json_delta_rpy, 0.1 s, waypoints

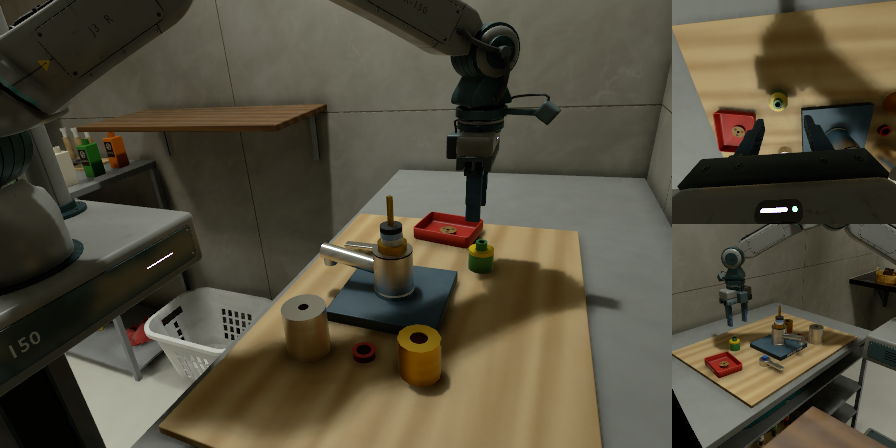R 584 396 128, -1 0 -100, 2 -100 0, 56. Base. Camera 681 -249 392, -43 81 -40, 90 43 -10

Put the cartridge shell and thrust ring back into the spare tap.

{"arm": {"position": {"x": 10.0, "y": 11.5, "z": -38.0}, "rotation": {"roll": 0.3, "pitch": -0.7, "yaw": 0.0}}, "base": {"forward": -0.2, "left": 0.0, "turn_left": 0.0}}
